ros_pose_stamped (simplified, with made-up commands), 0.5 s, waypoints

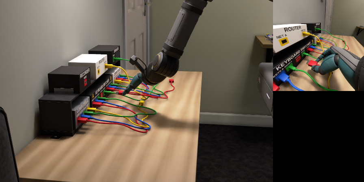R 583 -181 816, 72 -2 -70, 0 -100 3, 7, tips 14 27 104, 13 53 105, 6 38 53. Base. Camera 335 1009 1165, 17 -95 -28, -98 -17 -1
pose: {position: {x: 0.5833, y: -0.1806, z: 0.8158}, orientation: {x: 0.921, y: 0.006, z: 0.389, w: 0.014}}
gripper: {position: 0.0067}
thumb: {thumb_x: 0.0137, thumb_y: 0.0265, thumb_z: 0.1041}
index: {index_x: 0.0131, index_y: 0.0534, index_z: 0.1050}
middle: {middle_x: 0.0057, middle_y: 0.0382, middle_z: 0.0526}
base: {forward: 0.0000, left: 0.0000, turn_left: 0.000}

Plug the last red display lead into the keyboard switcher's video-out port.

pose: {position: {x: 0.6283, y: -0.1933, z: 0.7995}, orientation: {x: 0.921, y: 0.005, z: 0.389, w: 0.016}}
gripper: {position: 0.0000}
thumb: {thumb_x: 0.0143, thumb_y: 0.0345, thumb_z: 0.1015}
index: {index_x: 0.0139, index_y: 0.0449, index_z: 0.1025}
middle: {middle_x: 0.0057, middle_y: 0.0382, middle_z: 0.0525}
base: {forward: 0.0001, left: 0.0000, turn_left: 0.000}
